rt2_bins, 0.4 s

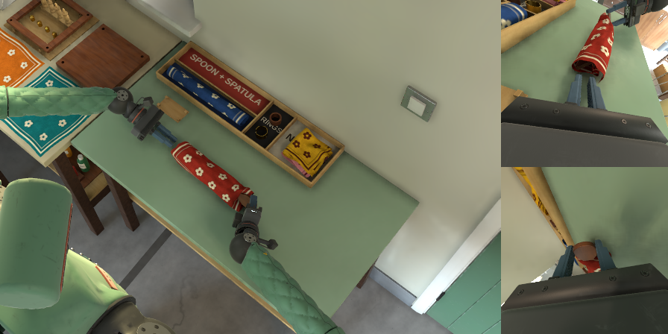R 644 -52 41, 72 49 -50, -54 -6 -84, 39. L 659 295 27, 12 -91 -40, -98 -17 8, 13. Base. Camera 16 -562 1809, 36 30 -88, 64 -77 0

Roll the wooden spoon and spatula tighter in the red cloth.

0 123 128 128 127 114 128 185 128 128 128 128 128 128 226 128 128 128
